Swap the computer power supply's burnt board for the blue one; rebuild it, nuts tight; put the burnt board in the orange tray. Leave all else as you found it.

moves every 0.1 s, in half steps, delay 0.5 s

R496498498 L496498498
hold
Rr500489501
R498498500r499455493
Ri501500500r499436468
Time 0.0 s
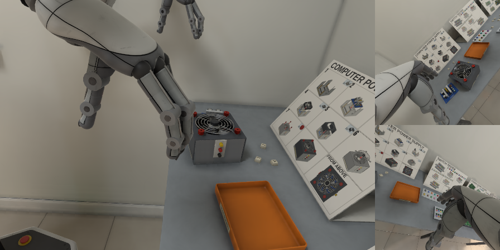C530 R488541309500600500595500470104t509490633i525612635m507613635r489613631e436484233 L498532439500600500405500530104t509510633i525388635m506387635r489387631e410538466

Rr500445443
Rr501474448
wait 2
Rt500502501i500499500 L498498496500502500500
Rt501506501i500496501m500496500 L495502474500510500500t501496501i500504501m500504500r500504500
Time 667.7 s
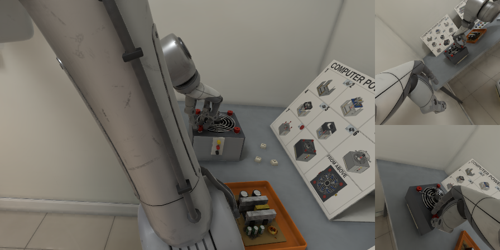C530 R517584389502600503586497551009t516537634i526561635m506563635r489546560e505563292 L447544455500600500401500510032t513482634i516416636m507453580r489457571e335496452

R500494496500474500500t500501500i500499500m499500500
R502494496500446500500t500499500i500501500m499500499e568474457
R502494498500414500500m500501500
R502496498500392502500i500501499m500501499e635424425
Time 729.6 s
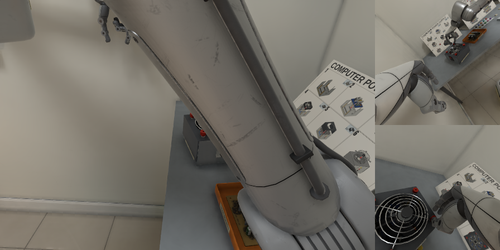C530 R545584390503600504573495568020t516535633i525572636m507571635r489543571e533547284 L447544455500600500401500510032t513482634i516416636m507453580r489457571e335495452

R500490502500462500500
R500492504500462500500e543458486
R498494508500460500500
R498496512500460500500
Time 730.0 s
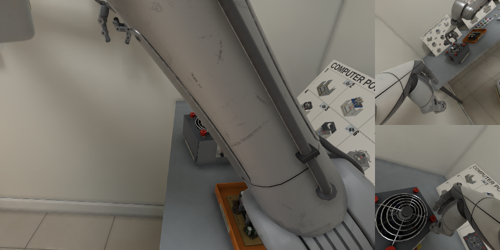C530 R545581390503600503571495571030t514526635i525571636m507571635r489543572e534547283 L447544455500600500401500510032t513482634i516416636m507453580r489457571e335495452

R495494516502460502500
R493494518502460502500
R493494522500460502500
R493496526500460500500
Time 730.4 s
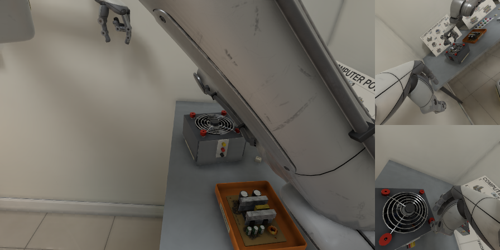C530 R545580391503600504549495587026t515530634i525571636m507571635r489543572e541540280 L447544455500600500401500510032t513482634i516416636m507453580r489457571e335495452

R493496528500462500500
R493496526500462500500
R495494522502460502500
R495494520502460502500
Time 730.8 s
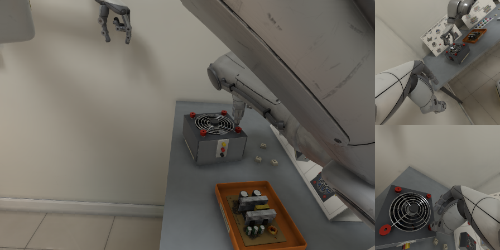C530 R543579395501600504522496597026t515530634i525571636m507571635r489543572e548532280 L447544455500600500401500510032t513482634i516416636m507453580r489457571e335495452

R495494518500462502500
R495496518500462500500
R495496518500460500500
R495496520500460500500
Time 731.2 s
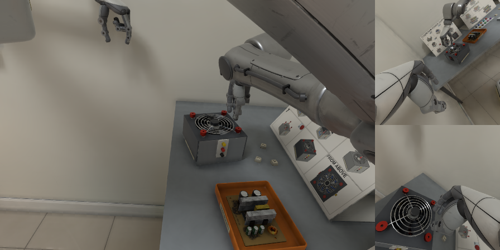C530 R542578401500600504491496599026t515530634i525571636m507571635r489543572e557521287 L447544455500600500401500510032t513482634i516416636m507453580r489457571e335495452

R493494520500460502500
R493496518500460502500
R495496518500462500500
R493496518500462500500
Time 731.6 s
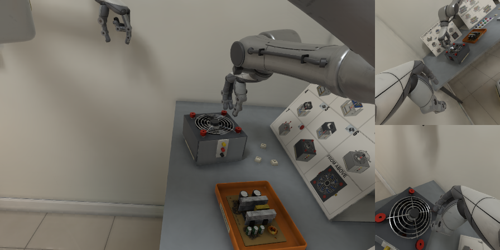C530 R541578405499600504467496594026t515530634i525571636m507571635r489543572e561514293 L447544455500600500401500510032t513482634i516416636m507453580r489457571e335495452

R493494520500460500500
R493494520500460500500
R493496516498466500500
R495496514498472500500
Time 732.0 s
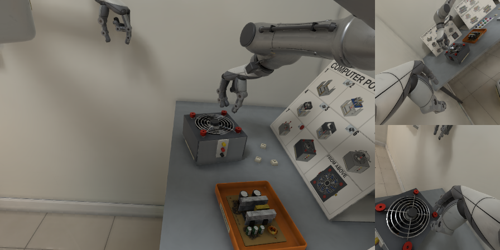C530 R540578409497600504441495581026t515530634i525571636m507571635r489543572e565506303 L447544455500600500401500510032t513482634i516416636m507453580r489457571e335495452

R498498508500480500500
R500498502500490500500
R498498498
hold
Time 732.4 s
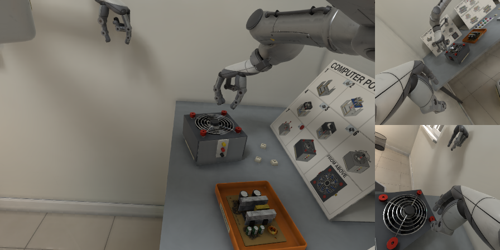C530 R538577413496600504421495561026t515530634i525571636m507571635r489543572e564505313 L447544455500600500401500510032t513482634i516416636m507453580r489457571e334495452

hold
hold
hold
hold
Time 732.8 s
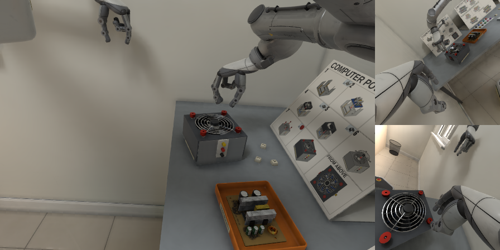C530 R538577415496600503415495552026t515530634i525571636m507571635r489543572e563505319 L447544455500600500401500510032t513482634i516416636m507453580r489457571e334495452

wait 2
R500514496
R500530498
R500534498
R500526498
R500516496
hold
